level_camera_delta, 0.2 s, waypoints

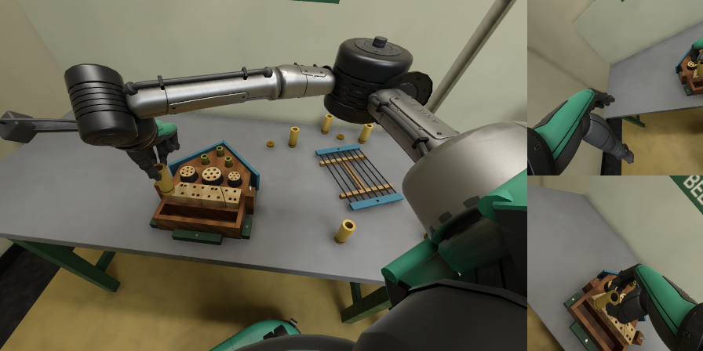R -201 316 298, -1 100 0, -24 -1 97, 23, tips 15 29 124, 24 66 125, 6 67 125, -10 43 56, -22 42 51. L -464 109 90, 0 100 0, 32 0 -95, 96, tips 15 12 123, 21 -106 124, 4 -106 125, -13 -107 122, -28 -104 102. Base. Head -28 43. Camera 505, 3 74 67, 100 -4 0

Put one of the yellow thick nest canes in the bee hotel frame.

R488540485500500500485t502511497i500496499m500493498r500498501l501499500 L501500500500499500500 B500499500
